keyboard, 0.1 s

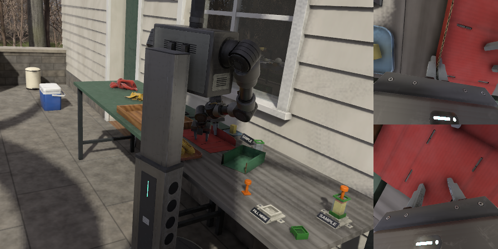R 153 706 1908, 11 88 46, 97 0 -23, 56. L 253 702 2017, 13 97 -22, -85 0 -53, 2. Base. Camera 724, 3 31 95, 100 -9 0

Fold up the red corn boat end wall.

L> x2
